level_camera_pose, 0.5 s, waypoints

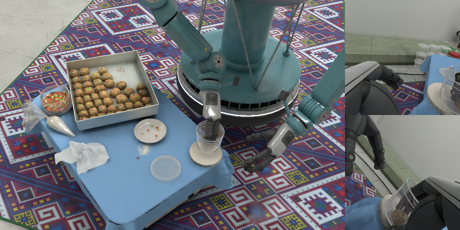R 128 816 701, -4 96 -29, -7 -29 -95, 28, tips 15 25 125, 21 67 125, 4 68 125. L 235 813 642, -74 65 18, 24 0 97, 92, tips 15 7 124, 21 -100 125, 4 -100 125. Camera 851, 1 72 70, 100 -2 0
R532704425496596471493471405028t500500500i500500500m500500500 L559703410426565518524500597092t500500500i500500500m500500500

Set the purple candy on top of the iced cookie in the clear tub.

R532705425496596472493472404013t500507499i500497499m500496499
